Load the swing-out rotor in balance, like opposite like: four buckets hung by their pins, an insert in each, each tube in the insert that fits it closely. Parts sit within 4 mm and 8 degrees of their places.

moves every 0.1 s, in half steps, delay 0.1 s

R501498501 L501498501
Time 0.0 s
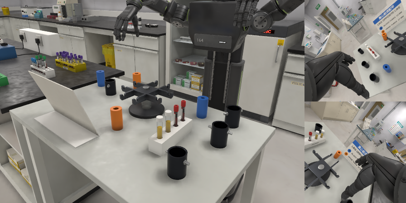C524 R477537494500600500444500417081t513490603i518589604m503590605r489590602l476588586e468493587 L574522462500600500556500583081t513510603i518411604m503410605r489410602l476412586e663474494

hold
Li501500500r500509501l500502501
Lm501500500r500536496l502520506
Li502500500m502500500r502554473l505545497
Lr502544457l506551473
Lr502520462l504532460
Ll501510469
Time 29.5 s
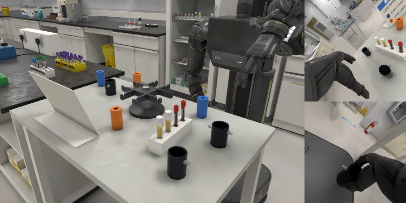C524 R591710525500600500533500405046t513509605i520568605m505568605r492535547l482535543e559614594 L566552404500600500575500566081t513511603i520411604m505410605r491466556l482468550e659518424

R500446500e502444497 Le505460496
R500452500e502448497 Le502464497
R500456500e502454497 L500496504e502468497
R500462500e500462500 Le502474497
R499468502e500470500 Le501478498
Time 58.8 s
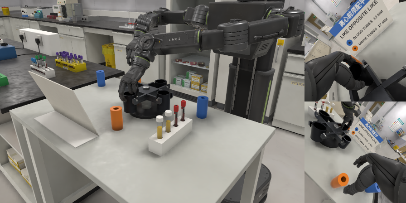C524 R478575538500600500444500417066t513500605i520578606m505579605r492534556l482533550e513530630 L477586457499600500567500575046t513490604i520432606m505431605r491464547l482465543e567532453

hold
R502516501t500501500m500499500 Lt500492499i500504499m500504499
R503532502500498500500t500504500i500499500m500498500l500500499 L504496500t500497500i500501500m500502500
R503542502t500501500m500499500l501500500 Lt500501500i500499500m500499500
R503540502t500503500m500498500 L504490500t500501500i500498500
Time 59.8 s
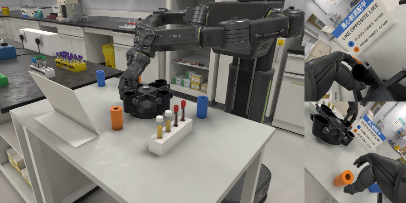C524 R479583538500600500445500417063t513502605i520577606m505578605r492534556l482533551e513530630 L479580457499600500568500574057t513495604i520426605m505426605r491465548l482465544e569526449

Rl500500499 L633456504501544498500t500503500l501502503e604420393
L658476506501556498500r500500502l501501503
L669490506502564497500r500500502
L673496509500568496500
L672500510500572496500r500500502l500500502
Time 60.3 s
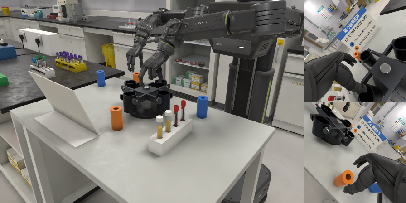C524 R479583538500600500445500417063t513502605i520577606m505578605r492534556l482533550e513531630 L504573457498600500588502548065t513500604i520422605m505422605r491466553l482467548e593516427

L672504510500570496500r500500502
L669510511502568497500
L657524510501558498500
R502498501500500500500 L639538509501548498500
L603548506501534498500
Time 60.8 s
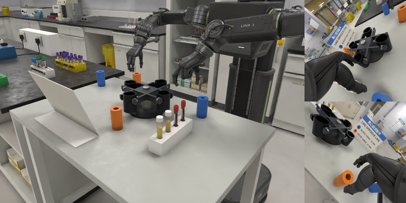C524 R479582538500600500445500417063t513502605i520577606m505578605r492534556l482533550e513531630 L536575459499600499600501506065t513500604i520422605m505422605r491466555l482467550e624519417

L565550506502522497500
L536538504
hold
hold
L504502500500500500500
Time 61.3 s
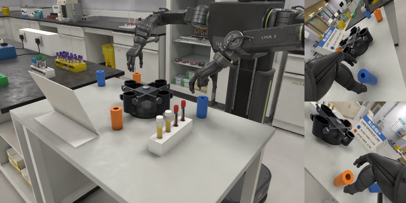C524 R479583538500600500445500417063t513502605i520577606m505578605r492534556l482533550e513531630 L547582459500600500600500493065t513500604i520422605m505422605r491466555l482467550e631523416

hold
hold
hold
R503510499t500502500i500499500m500497500
R503522499t500504500i500496500m500495500
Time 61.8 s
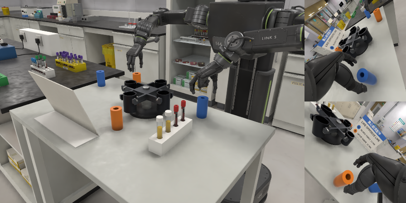C524 R479583538500600500445500417063t513502605i520577606m505578605r492534556l482533550e513531630 L547583459500600500600500493065t513500604i520422605m505422605r491466555l482467550e631523416

R501532498m500495500
R501536498t500504500i500496500m500495500
R501532498t500504500i500496500m500495500
R502526501t500504500i500496500m500495500
R502516501t500504500i500496500m500495500
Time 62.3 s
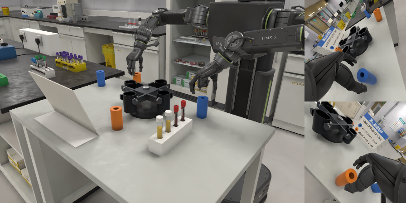C524 R478589538500600500445500417051t513507605i520571606m505570605r492534556l482533550e511530628 L547583459500600500600500494065t513500604i520422605m505422605r491466555l482467550e631523416

Rt500504500i500496500m500495500
Rt500504500i500496500m500495500
Rt500504500i500495500m500495500
Rt500504500i500495500m500495500
Rt500499500i500494500m500497500
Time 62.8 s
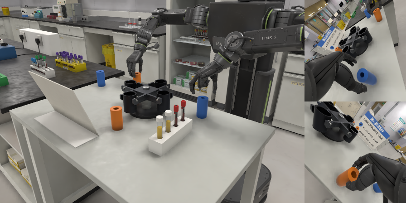C524 R478590538500600500445500417039t513512605i520565606m505563605r492534556l482533550e511530628 L547583459500600500600500493065t513500604i520422605m505422605r491466555l482467550e631523416

Rt500499500i500494500m500500499
Ri500496500m500501500
Rt500507499i500498499m500497499
Rt501512499i499498499m500495499r500500498l500500498
Rt500508499i499499499m500497499l501500498
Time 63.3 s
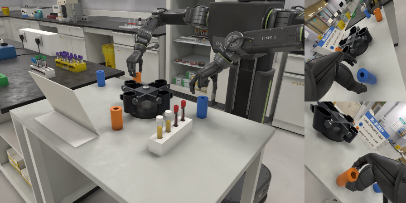C524 R478590538500600500445500417037t513512605i520561606m505561605r492534555l482533550e511530628 L547583459500600500600500493065t513500604i520422605m505422605r491466555l482467550e631523416

Ri499497499r500500497
Ri500496499m500497499l501500498
Rm500496499r500500498
Rt501507499r500500498l500500498
Rr500500498
